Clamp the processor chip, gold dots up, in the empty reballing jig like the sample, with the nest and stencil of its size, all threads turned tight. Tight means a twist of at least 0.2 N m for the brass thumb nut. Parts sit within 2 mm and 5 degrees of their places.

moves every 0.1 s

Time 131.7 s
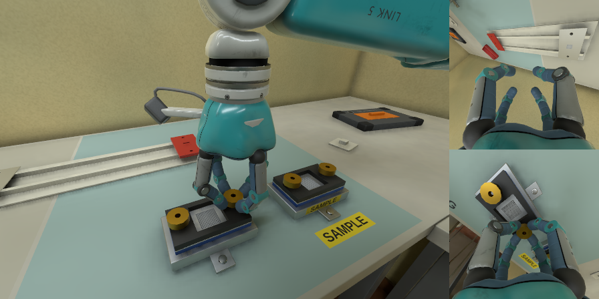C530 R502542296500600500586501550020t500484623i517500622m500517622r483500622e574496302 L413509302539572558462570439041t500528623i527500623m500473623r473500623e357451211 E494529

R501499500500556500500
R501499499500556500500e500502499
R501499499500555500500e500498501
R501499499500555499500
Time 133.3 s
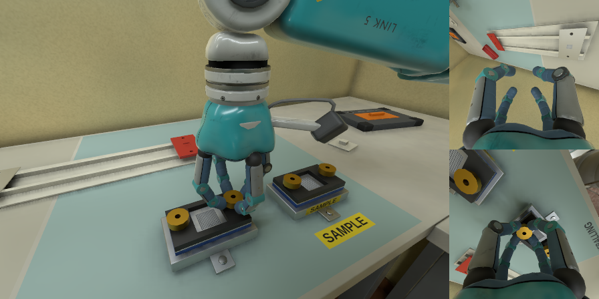C530 R502542296500600500411500454020t500484623i516500622m500517622r483500622e574500300 L413509302539572558462570439041t500528623i527500623m500473623r473500623e357451211 E494529

Ri484499491m500482490r517499491
Rt500512494i484499492m500483491r516499492
hold
Ri485499492r516499492
R500499499500499500500t500506497i492499496m500491496r508499496
R500499499500497500500t500501500i499500500m500499500r501500500
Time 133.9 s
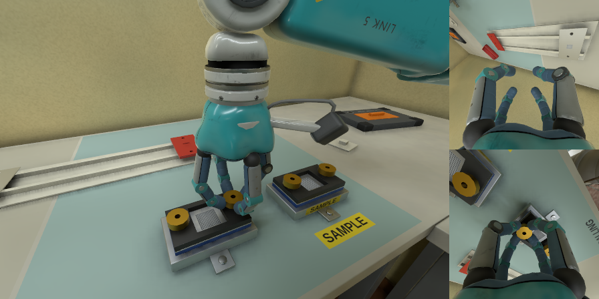C530 R502542296500600500410500456020t500484623i517500622m500517622r483500622e574500300 L413509302539572558462570439041t500528623i527500623m500473623r473500623e357451211 E494529

R500499499500486500500t500499500i501500500m500501500r499500500
R500499499500468500500t500498500i502500500m500503500r498500500
R500499500500454500500t500496500i504500500m500503500r497500500
R500499500500448500500i504500500m500504500r497500500
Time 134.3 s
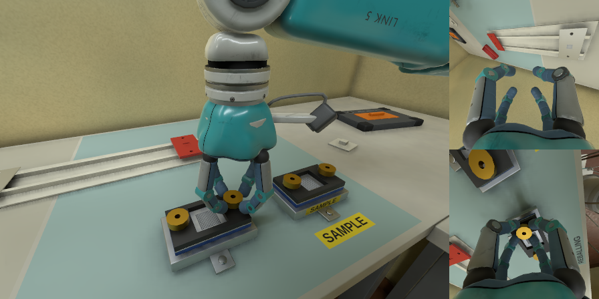C530 R502543296500600500436500423026t500481623i519500623m500520623r480500623e574497301 L413509302539572558462570439041t500528623i527500623m500473623r473500623e357451211 E494529

R500498499500445500500t500496500m500502500
R500498499500445500500i502500500m500502500r498500500
R500498500500445500500i502500500r498500500
R500498500500445500500t500499500
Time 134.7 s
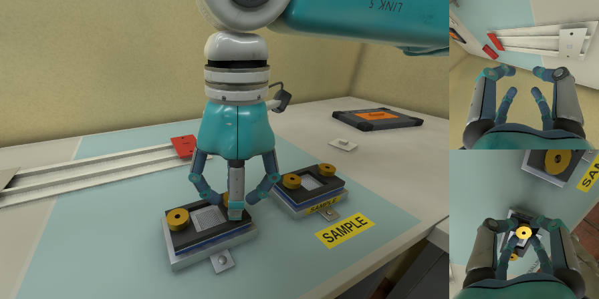C530 R502543296500600500513500401032t500477623i522500623m500523623r478500623e574492303 L413509302539572558462570439041t500528623i527500623m500473623r473500623e357451211 E494529

R500498500500445500500
R500499499500445500500
R500498499500445500500
R501498499500444500500m500501500
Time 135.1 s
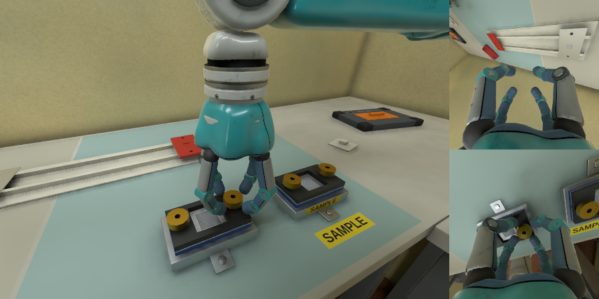C530 R502542296501600500582499443033t500477623i523500623m500523623r477500623e574487304 L413509302539572558462570439041t500528623i527500623m500473623r473500623e357451211 E494529

R500498499500445500500
R500499499500445500500
R500499500500445500500
R500498500500445500500
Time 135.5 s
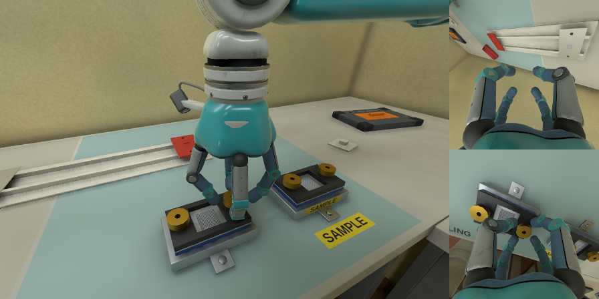C530 R502542296500600500599500512034t500477623i523500623m500524623r477500623e574483305 L413509302539572558462570439041t500528623i527500623m500473623r473500623e357451211 E494529

R500498499500445500500
R500498499500445501500
R500499500500444500500
R500499500500444500500
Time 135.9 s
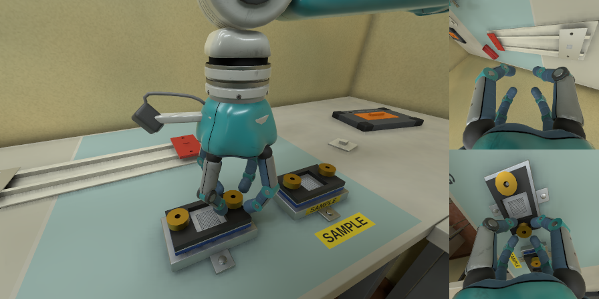C530 R502542296500600500550500587034t500477623i523500623m500524623r477500623e574480305 L413509302539572558462570439041t500528623i527500623m500473623r473500623e357451211 E494529

R500498499500445500500
R500498499501445500500
R500499499501445500500
R500498500500445500500
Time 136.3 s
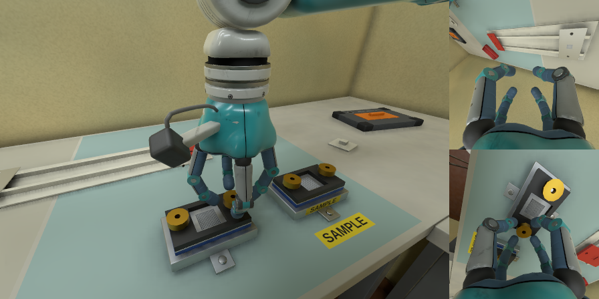C530 R502542296500600500479500598034t500477623i523500623m500524623r477500623e574478306 L413509302539572558462570439041t500528623i527500623m500473623r473500623e357451211 E494529

R500498500500445500500
R500499499500445500500
R500499499500444499500
R500498499501445500500
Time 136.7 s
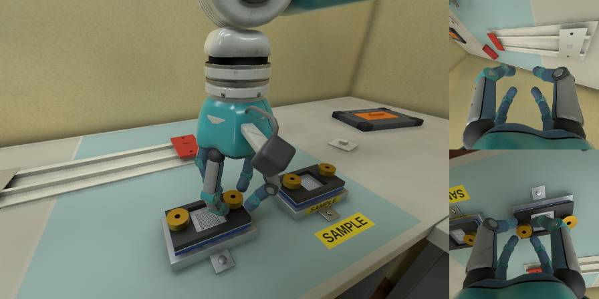C530 R502542296500600500409500541034t500477623i523500623m500524623r477500623e573475306 L413509302539572558462570439041t500528623i527500623m500473623r473500623e357451211 E494529

R500498499500457500500
R500499500500479500500
R500499500
hold
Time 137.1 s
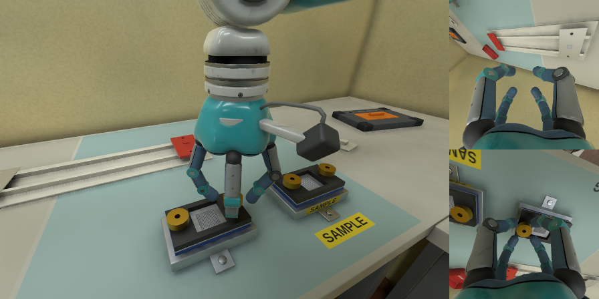C530 R502542297500600500400500503034t500477623i523500623m500524623r477500623e573474306 L413509302539572558462570439041t500528623i527500623m500473623r473500623e357451211 E494529

hold
R500499499500501500500t500505500i496500500m500496500r505500500
R500499499500503500500
R500499499500505500500t500505500m500496500r505500500
R500499499500509500500t500504500i496500500m500496500r504500500
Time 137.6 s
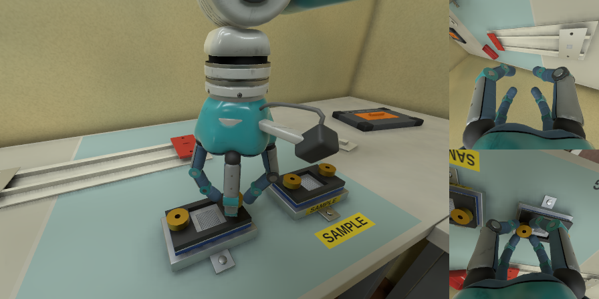C530 R502542296500600500400500507027t500481623i520500623m500521623r480500623e573474306 L413509302539572558462570439041t500528623i527500623m500473623r473500623e357451211 E494529

R500498499500522500500t500501500i498500500r501500500
R500498499500536500500t500505497i494500497m500494497r507500496
R500499499500547500500t500512494i485500493m500486493r516500492
R500499499500553500500t500516491i479500488m500480488r521500487
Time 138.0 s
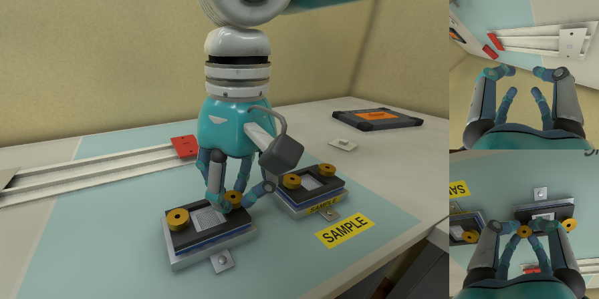C530 R502542296500600500411500545022t500483623i518500622m500518622r483500622e573476306 L413509302539572558462570439041t500528623i527500623m500473623r473500623e357451211 E494529

R500498499500555500500m500480489r521500488
R500498500500555500500t500515492i480500489r521500488
R500498500500556500500
R500498500500556500500
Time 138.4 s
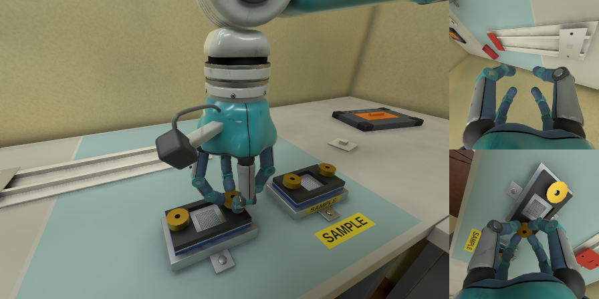C530 R502542296500600500483500599020t500484622i517500622m500517621r484500622e574478306 L413509302539572558462570439041t500528623i527500623m500473623r473500623e357451211 E494529

R500498500500556501500
R500499500500555501500
R500499500500555500500
R500498500500555500500
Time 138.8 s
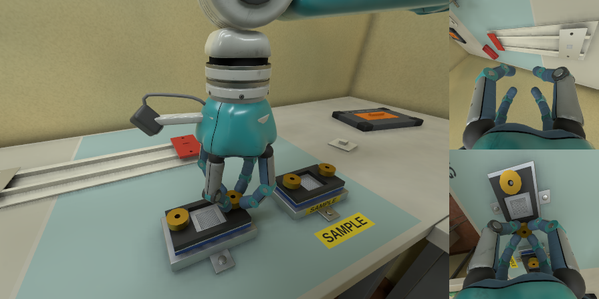C530 R502542296500600500553500585020t500484622i517500622m500517621r484500622e574481305 L413509302539572558462570439041t500528623i527500623m500473623r473500623e357451211 E494529

R500498500500556500500
R500499500500556500500
R500499500500556500500
R500499500500556500500
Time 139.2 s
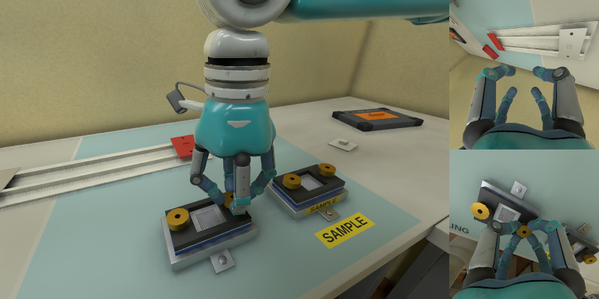C530 R502542296500600500598500518020t500484622i517500622m500517621r484500622e574484305 L413509302539572558462570439041t500528623i527500623m500473623r473500623e357451211 E494529

R501499500500556500500
R501499500500555500500
R501499500500555500500
R501499500500556500500
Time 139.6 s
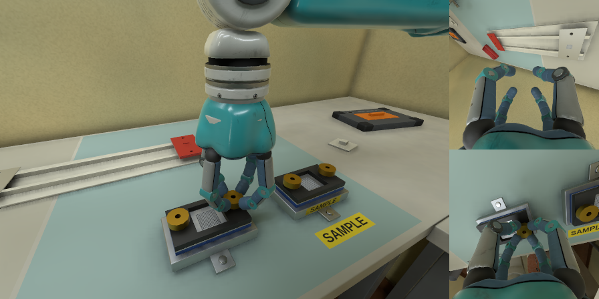C530 R502542296500600500573500431020t500484622i517500622m500517621r484500622e575487304 L413509302539572558462570439041t500528623i527500623m500473623r473500623e357451211 E494529

R501499500500556500500
R501499499500556500500
R501499499500555500500
R501499499500556500500
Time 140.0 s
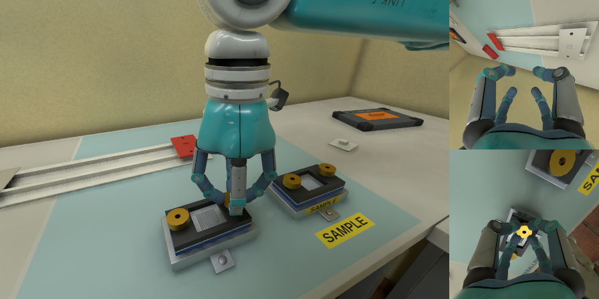C530 R502542296500600500508500400020t500484622i517500622m500517621r484500622e575492303 L413509302539572558462570439041t500528623i527500623m500473623r473500623e357451211 E494529

R501499499500556500500
R501499499499555500500
R501499499499555500500
R501499499500552500500
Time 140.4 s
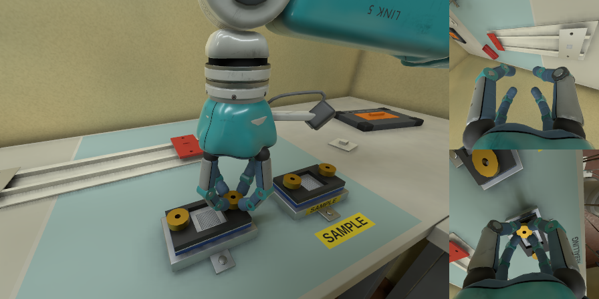C530 R502542296500600500432500427020t500484622i517500622m500517622r484500622e574497302 L413509302539572558462570439041t500528623i527500623m500473623r473500623e357451211 E494529

R501499499500533500500
hold
hold
R501499499500500500500
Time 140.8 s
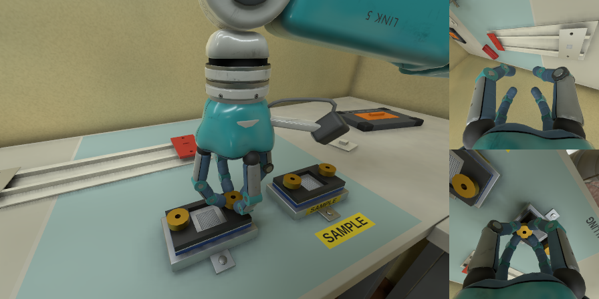C530 R502542296500600500409500459020t500484622i517500622m500517622r484500622e574499301 L413509302539572558462570439041t500528623i527500623m500473623r473500623e357451211 E494529

hold
Rt500511494i485499492m499485493r516499492
R501499499500498500500t500504498i494500498m500495498r506500498
R501499499500493500500t500499500i501500500m500501500r499500500
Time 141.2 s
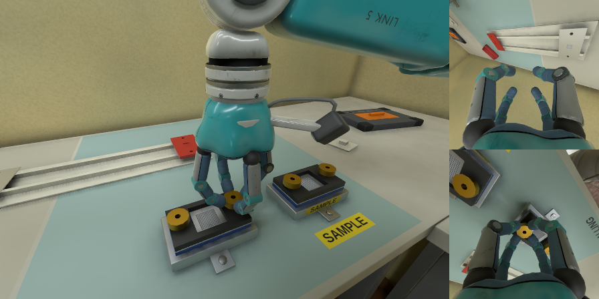C530 R502542297500600500409500458021t500483622i517500622m500518622r483500622e574499301 L413509302539572558462570439041t500528623i527500623m500473623r473500623e357451211 E494529

R500499499500476500500t500498500i502500500m500502500r498500500
R500499499500459500500t500497500i503500500m500503500r497500500
R500499499500449500500t500497500i503500500
R500498499500446500500i502500500r498500500
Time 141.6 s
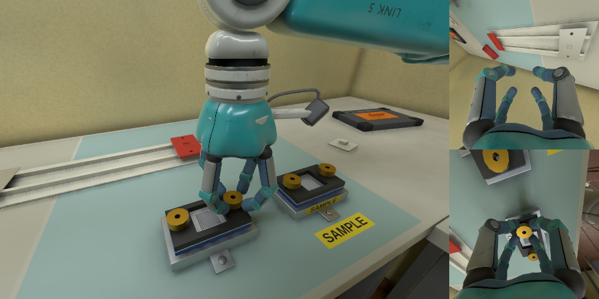C530 R502542296500600500451500413028t500480623i521500622m500521622r480500623e574495302 L413509302539572558462570439041t500528623i527500623m500473623r473500623e357451211 E494529

R500498499500445500500t500497500r498500500
R500499499500444500500i501500500m500501500r498500500
R500499500501444500500i502500501m500502501r498500501
R500498500501444500500t500499501
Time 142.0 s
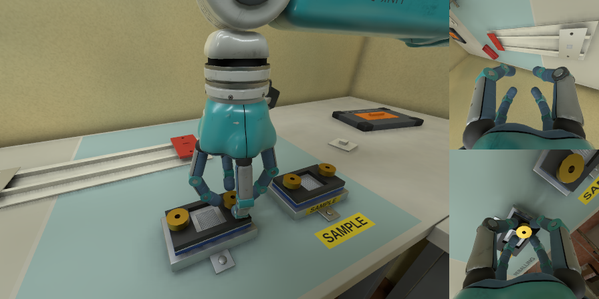C530 R502542296500600500522500402031t500477623i522500622m500522622r478500623e574490304 L413509302539572558462570439041t500528623i527500623m500473623r473500623e357451211 E494529

R500498499500445500500i502500501
R500499499500445500500t500499500m500501500r499500500
R500499500500445500500
R500498499500444500500
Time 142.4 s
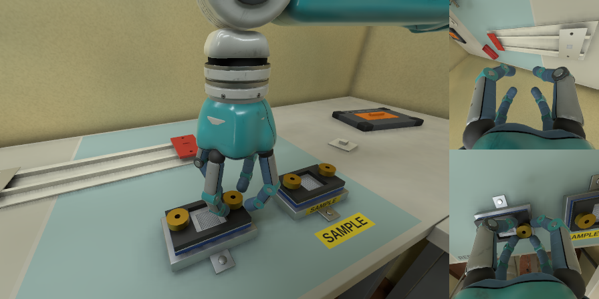C530 R502542296500600500591500459034t500476623i523500623m500523623r477500623e574486305 L413509302539572558462570439041t500528623i527500623m500473623r473500623e357451211 E494529

R500499499500444500500
R500498499500444500500
R500499500500445500500
R500499500500445500500
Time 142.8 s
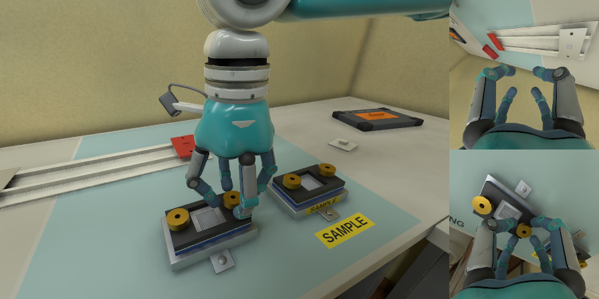C530 R502542296500600500591500541034t500476623i523500623m500523623r476500623e574482305 L413509302539572558462570439041t500528623i527500623m500473623r473500623e357451211 E494529

R500498500501444500500
R500498499500444500500
R500499499500445500500
R500499500500445500500
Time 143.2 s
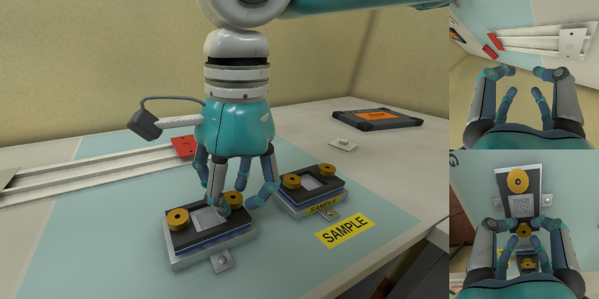C530 R502542296500600500541500591034t500476623i523500623m500523623r476500623e574479306 L413509302539572558462570439041t500528623i527500623m500473623r473500623e357451211 E494529

R500499499500444500500
R500498499500444500500
R500498499501445500500
R500499499501445500500
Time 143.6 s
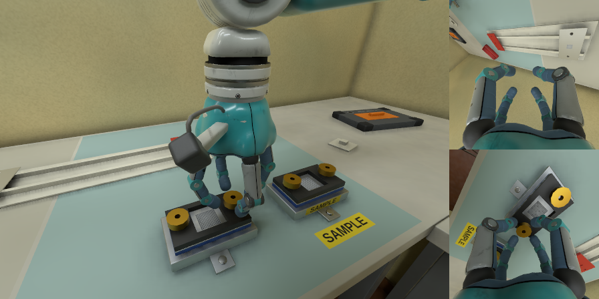C530 R502542296500600500450500587034t500476623i523500623m500523623r476500623e573477306 L413509302539572558462570439041t500528623i527500623m500473623r473500623e357451211 E494529

R500499499500444500500
R500498500500445500500
R500499500500445500500
R500499499500448499500
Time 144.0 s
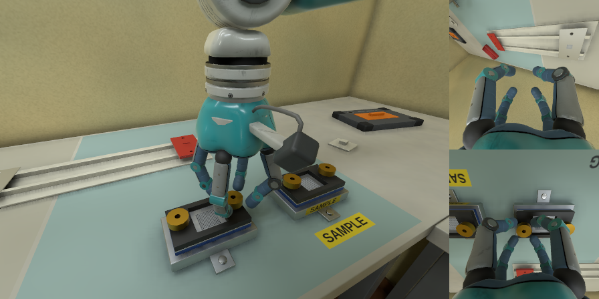C530 R502542296500600499402500522034t500476623i523500623m500523623r476500623e573475306 L413509302539572558462570439041t500528623i527500623m500473623r473500623e357451211 E494529

R500499499501467499500
hold
hold
hold
R500498499500501500500t500504500i495500500m500495500r505500500
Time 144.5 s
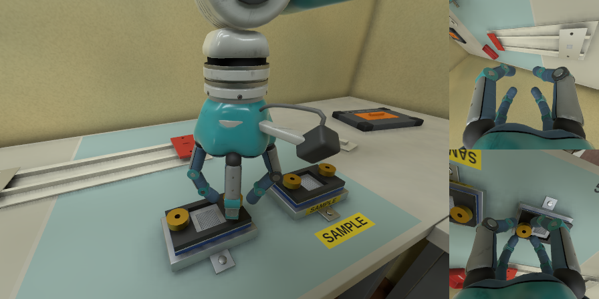C530 R502542296500600500400500503034t500476623i523500623m500523623r476500623e573474306 L413509302539572558462570439041t500528623i527500623m500473623r473500623e357451211 E494529

R500498499500502500500
R500499500500505500500t500504500i495500500m500495500r505500500
R500499500500510501500t500504500i496500500m500496500r504500500
R500499499500522501500t500502499i496500498m500496498r504500498
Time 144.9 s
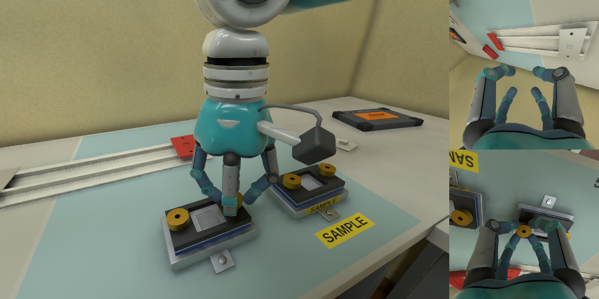C530 R502542296500600500401500512024t500481623i519500624m500518623r481500623e573474306 L413509302539572558462570439041t500528623i527500623m500473623r473500623e357451211 E494529

R501499499500536500500t500506497i489500495m500490495r511500495
R500499499499547500500t500511495i483500491m500485492r516500491
R500499499499552500500t500510495m500485492r516500491
R500498499500555500500r516500492
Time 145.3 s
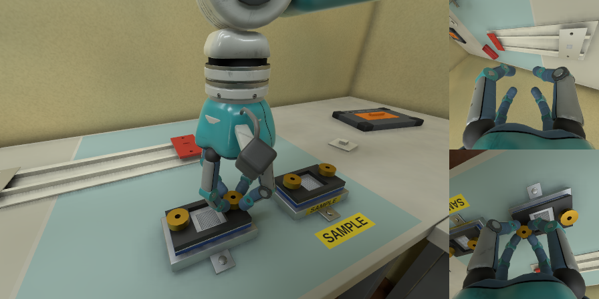C530 R502542296500600499428500569020t500483622i517500622m500516622r483500622e573476306 L413509302539572558462570439041t500528623i527500623m500473623r473500623e357451211 E494529

R500498499500556500500
R500498499500555500500
R500498499500555500500
R500498499500556500500
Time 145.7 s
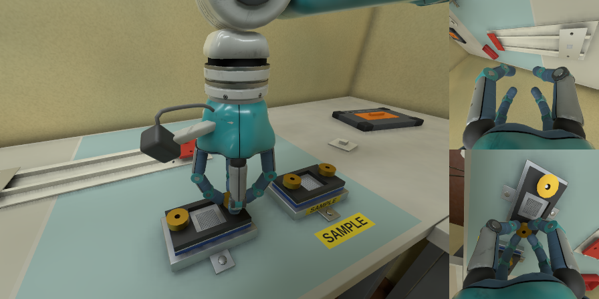C530 R502542296500600500502500600020t500483622i517500622m500516622r483500622e573478306 L413509302539572558462570439041t500528623i527500623m500473623r473500623e357451211 E494529

R500498499500556501500
R500498499500555501500
R500498499500555500500t500510495i483500491m500484492r517500491
R500498499500556500500t500509495i484500492m500486493r515500492
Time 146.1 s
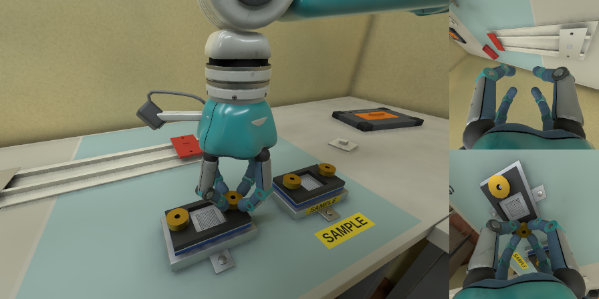C530 R502542296500600500568501573020t500483622i517500622m500516622r483500622e574481305 L413509302539572558462570439041t500528623i527500623m500473623r473500623e357451211 E494529

R500498499500556500500
R500498500500555500500
R500498500500555500500
R500498500500556500500
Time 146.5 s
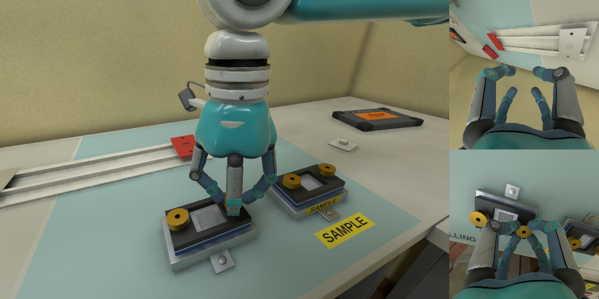C530 R502542296500600500600500499020t500483622i517500622m500516622r483500622e574484305 L413509302539572558462570439041t500528623i527500623m500473623r473500623e357451211 E494529

R500499500500556500500t500510495i484500491m500485492r517500491
R500499500500556500500t500509496i485500492m500486493r515500492
R500498500500555500500t500510495i484500491m500485492r517500491
R500498500500555500500t500511495i481500490m500482491r519500490
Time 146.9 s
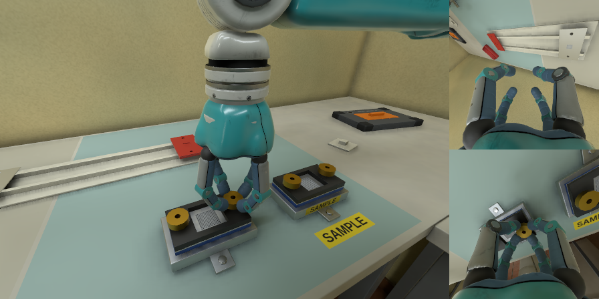C530 R502542296500600500558500418020t500483622i517500622m500516622r483500622e574488304 L413509302539572558462570439041t500528623i527500623m500473623r473500623e357451211 E494529

R500499500500556500500t500510495i484500491m500485492r517500491
R501499500500556500500t500511495i481500490m500482491r519500490
R501498500500556500500t500510495i484500491m500484492r516500491e499514496
R501499500500555500500
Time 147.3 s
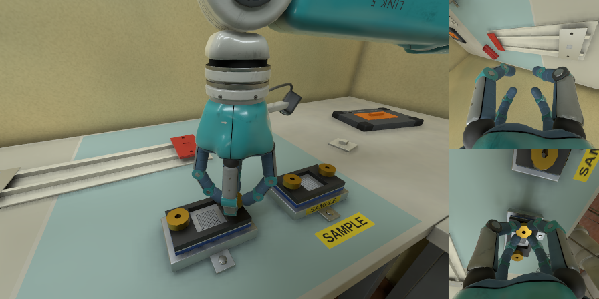C530 R502542296500600500488500401020t500483622i516500622m500516622r483500622e575493303 L413509302539572558462570439041t500528623i527500623m500473623r473500623e357451211 E494529

R501499500500555500500t500511494i481500490m500482490r519500490
R501499500500556499500t500513493i479500488m500480488r521500488
R501499500500552499500t500514493m500479488r522500488
R501499499500533500500
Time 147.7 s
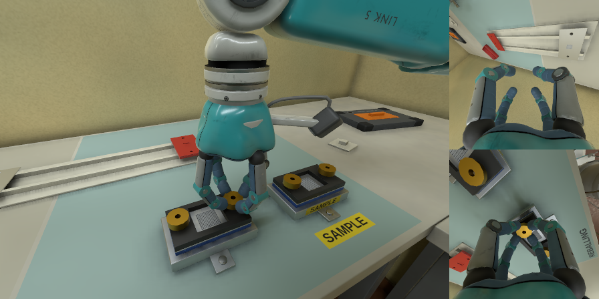C530 R502542296500600500419500441020t500483622i517500622m500516622r484500622e574498301 L413509302539572558462570439041t500528623i527500623m500473623r473500623e357451211 E494529

R501499499500512500500i478500487
hold
hold
R501499499500498500500t500507497i488500495m500489495r512500495
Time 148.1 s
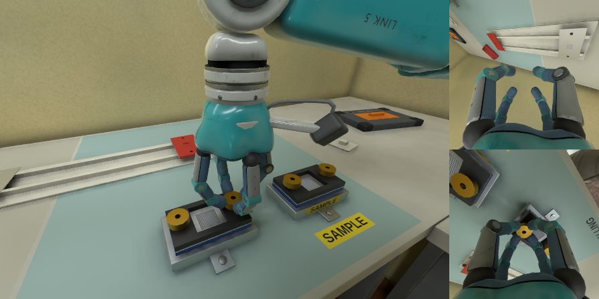C530 R502542296500600500409500458020t500483622i516500622m500516622r484500622e574499301 L413509302539572558462570439041t500528623i527500623m500473623r473500623e357451211 E494529

R501499499500493500500t500501500i499500500m500499500r501500500
R501499500500477500500t500499500i501500500m500501500r499500500
R501499500500459500500t500497500i503500500m500502500r498500500
R501499499500450500500t500497499i503500499m500503499r497500499
